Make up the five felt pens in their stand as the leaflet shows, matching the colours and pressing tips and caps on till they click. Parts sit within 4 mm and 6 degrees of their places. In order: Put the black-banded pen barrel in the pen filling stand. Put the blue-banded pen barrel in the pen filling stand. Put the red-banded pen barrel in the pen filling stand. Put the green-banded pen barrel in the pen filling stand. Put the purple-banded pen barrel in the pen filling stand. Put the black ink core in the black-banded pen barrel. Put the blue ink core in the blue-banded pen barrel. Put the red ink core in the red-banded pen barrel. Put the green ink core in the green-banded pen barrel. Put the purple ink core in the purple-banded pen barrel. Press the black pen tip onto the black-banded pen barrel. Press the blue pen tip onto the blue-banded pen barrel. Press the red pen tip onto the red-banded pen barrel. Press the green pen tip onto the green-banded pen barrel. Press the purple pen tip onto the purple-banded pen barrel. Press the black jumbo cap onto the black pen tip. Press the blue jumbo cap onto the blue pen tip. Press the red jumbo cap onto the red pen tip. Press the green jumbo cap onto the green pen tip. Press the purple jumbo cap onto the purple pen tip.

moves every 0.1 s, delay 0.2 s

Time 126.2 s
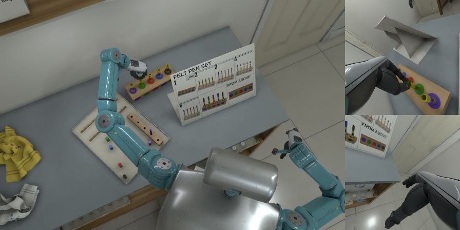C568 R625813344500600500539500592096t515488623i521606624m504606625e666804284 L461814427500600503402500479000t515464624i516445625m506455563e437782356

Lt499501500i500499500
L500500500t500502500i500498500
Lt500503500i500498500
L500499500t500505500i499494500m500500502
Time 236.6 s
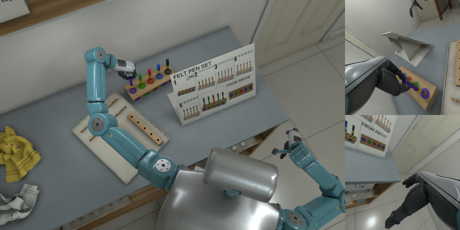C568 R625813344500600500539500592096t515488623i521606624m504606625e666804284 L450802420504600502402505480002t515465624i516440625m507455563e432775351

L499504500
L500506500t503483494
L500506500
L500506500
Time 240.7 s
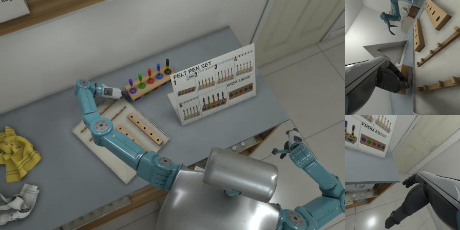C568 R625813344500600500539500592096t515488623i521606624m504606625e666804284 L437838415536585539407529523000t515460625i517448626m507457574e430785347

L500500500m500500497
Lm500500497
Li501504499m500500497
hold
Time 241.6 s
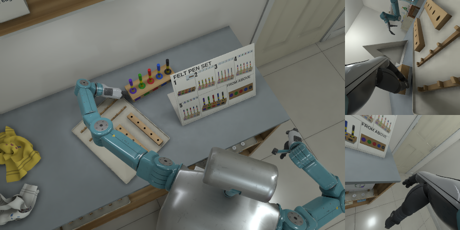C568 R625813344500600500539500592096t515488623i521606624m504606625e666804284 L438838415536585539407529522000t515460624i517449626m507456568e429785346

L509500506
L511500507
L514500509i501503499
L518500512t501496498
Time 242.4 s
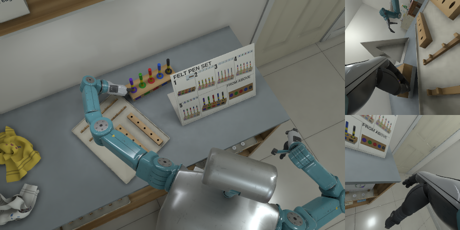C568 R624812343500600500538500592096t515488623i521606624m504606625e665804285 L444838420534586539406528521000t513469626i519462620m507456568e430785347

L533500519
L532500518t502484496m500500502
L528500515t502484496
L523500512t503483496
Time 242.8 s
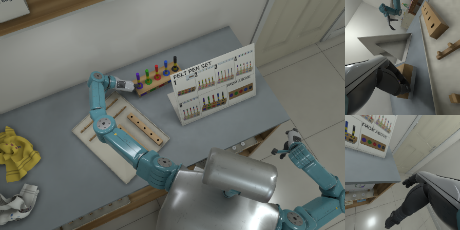C568 R625812343500600500539500592096t515488623i521606624m504606625e666804285 L454839426534586539406528521000t513470626i519464619m507457569e434787351

Li499491504
hold
L512500504i499492504
hold
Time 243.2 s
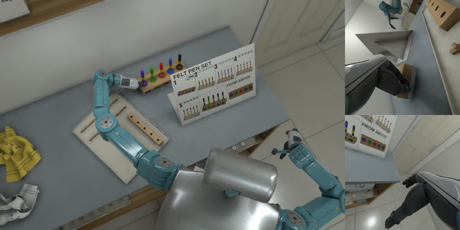C568 R625812343500600500539500592096t515488623i521606624m504606625e666804284 L457839429534585539406528521000t513469626i519463620m507457570e435788353

L509500503
L503500499502502499500t503483497i499494503
L498500495503504500500t503483496
L495499491505507501500t503483496i499496502
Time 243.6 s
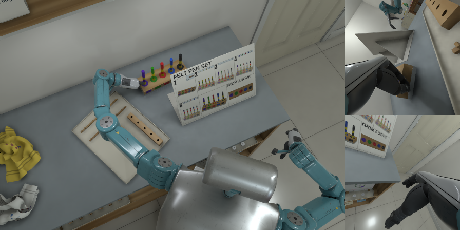C568 R625812344500600500539500592096t515488623i521606624m504606625e666804284 L457839429535585540407528522000t513468626i519461621m507457570e435788353

L493499490507509502500t504485496i500499500
L493500490508509503500t504493499i499494502m500500502
L495501491508509504500t504494499i499494502m500500503
L499500493507509503500t504484495i500505498m500500502
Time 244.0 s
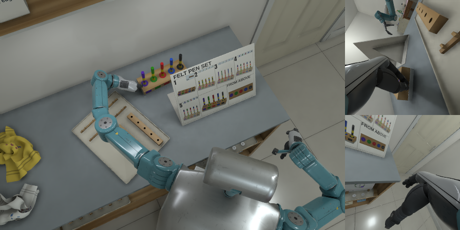C568 R625813343500600500539500592096t515488623i521606624m504606625e666804284 L455838425537582543409524534000t512463625i518455623m507457570e434788351

L502500495506508503500t504484495i501509496m500500499
L502500497505506502500t504485495i502511496m500500497
L502500499503504501500t504484495i502512496
Lt504492498i501504499m500500497
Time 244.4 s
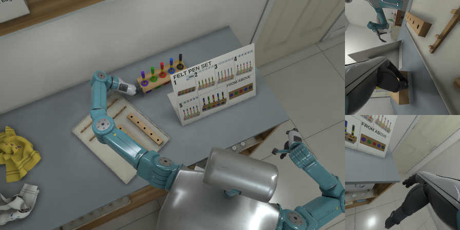C568 R625813344500600500539500592096t515488623i521606624m504606625e666804284 L455838423539580546413515546000t512460625i517451625m507457572e432786349

Lt503497499i500499500m500500497
Lm500499500
Lt503499499i500498500m500500502
Lt502498499i500497501m500500504
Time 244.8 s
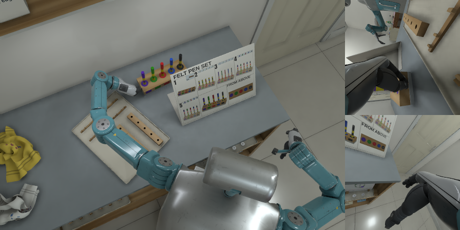C568 R625813344500600500539500592096t515488623i521606624m504606625e666804284 L455838423539579547414514549000t512460625i517450625m507457568e432786349

Lm500500504
Lt502496499i500498500
Lt502493498i500502499m500500501
Lm500500498
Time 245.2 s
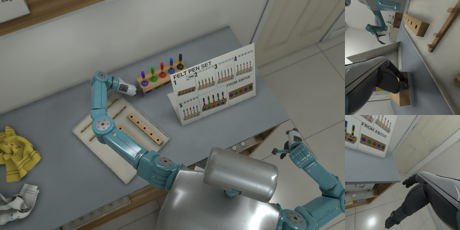C568 R625813344500600500539500592096t515488623i521606624m504606625e666804284 L455838423539579547414514549000t513461624i518449626m507456572e432786349

L503500501t502497499i500499500m500500498
L506500504m500500499
L509500506m500500501
L511500507m500500502
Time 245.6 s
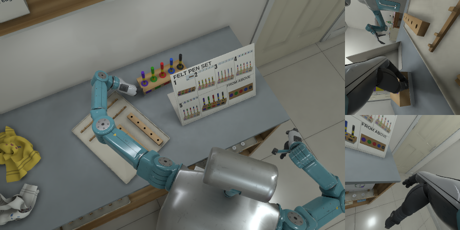C568 R625813344500600500539500592096t515488623i521606624m504606625e666804284 L457838423540579547414514549000t513461624i518451625m507456571e432786350

L515500510
L520500514i500495501
L525500517t502493498
L529500519t502486496i500497500m500500499
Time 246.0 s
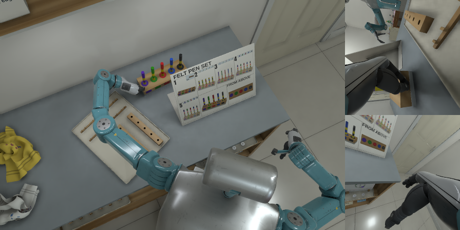C568 R624812343500600500538500592096t515488623i521606624m504606625e665804285 L458838425538580546413514548000t513465625i519458623m507456573e433787350

L533500519
L533499518t502483496i500496501m500500498
L533499518t501482496
L533499518
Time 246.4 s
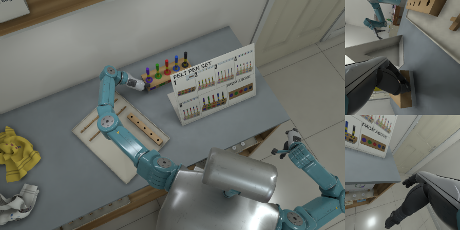C568 R625812343500600500538500592096t515488623i521606624m504606625e665804285 L466838430537580546413513547000t514469626i519462621m507456572e437789354

L533500517
L534499518i499495502
L534500518t501480495
L534499517
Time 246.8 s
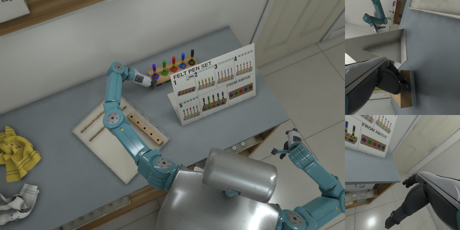C568 R625812343500600500539500592096t515488623i521606624m504606625e666804285 L474838436537580547413513547000t514470626i519463620m507456571e442791359

L533499516i499495502
L531499515
L527499512
L522499508
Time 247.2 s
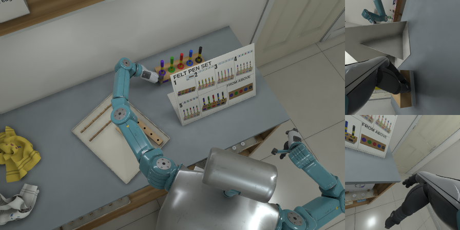C568 R625812343500600500539500592096t515488623i521606624m504606625e666804285 L482838441537580547413513547000t514470627i519463620m507456571e450792364

L518499506
hold
hold
hold
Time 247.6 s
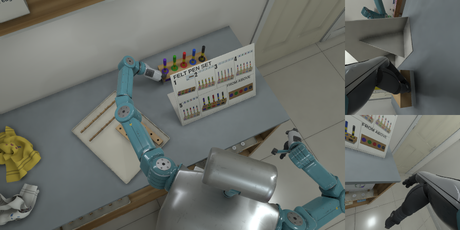C568 R625812343500600500539500592096t515488623i521606624m504606625e666804285 L485838444538580547413513547000t514470627i519463620m507456571e454792367

L503499499
L493497495
L480491488
L468485481t504485496
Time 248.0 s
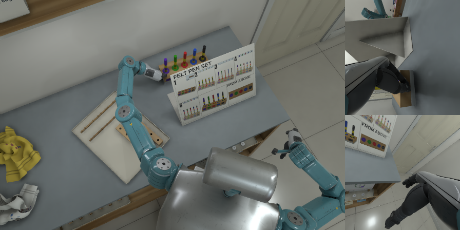C568 R625813344500600500539500592096t515488623i521606624m504606625e666804284 L485838443539579547413514548000t513467626i519460621m507456571e454792367

L464476475t504493498i499494502m500500501
L468469470t504507500i498481504m500500502
L474464466t503517499i497473503m500500503
L479463465t503518500i498473502
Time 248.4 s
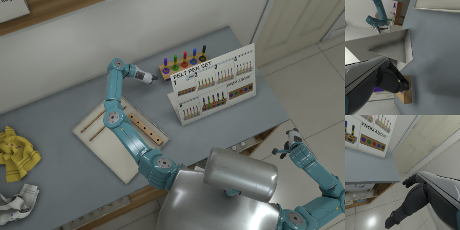C568 R625813344499600500539500592096t515488623i521606624m504606625e666804284 L473830435539579547414514548000t512464625i518455623m507456571e442789360

L485465467t501512499i499482499
L489470470t500505499
L493479479
L497488488
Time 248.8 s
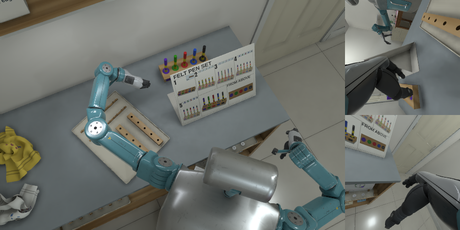C568 R625813344499600500539500592096t515488623i521606624m504606625e666804284 L464814419539579547414513548024t515480625i515427626m507456574e425775341

L499496496
hold
L500500500
hold
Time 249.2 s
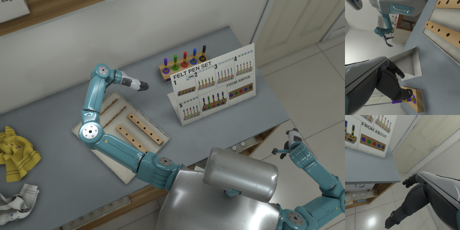C568 R625813344500600500539500592096t515488623i521606624m504606625e666804284 L463811416539579547414514549025t515481624i515426626m507456574e424772338

hold
hold
hold
hold
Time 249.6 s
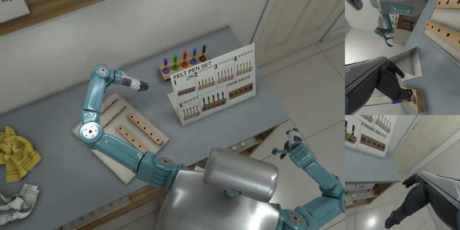C568 R625813344500600500539500592096t515488623i521606624m504606625e666804284 L463811416539579547414514549025t515481624i515426626m507456574e424772338

hold
hold
hold
hold
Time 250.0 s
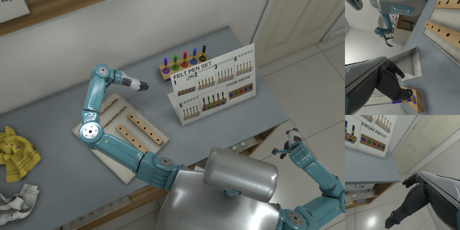C568 R625813344500600500539500592096t515488623i521606624m504606625e666804284 L463811416539579547414514549025t515481624i515426626m507456574e424772339

done
